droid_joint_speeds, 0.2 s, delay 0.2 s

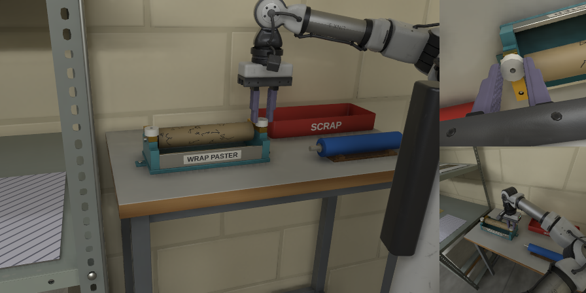R joints 21 102 -77 105 -74 99 -109, 634 258 99, -1 1 -100, -26 96 1, 26. Torso joints 553. Camera -228 385 350, 94 -4 -35, -3 -100 3

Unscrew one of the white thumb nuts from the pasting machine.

[-0.03, -0.13, 0.10, 0.01, -0.10, 0.12, -1.77, 1.00, 0.001]
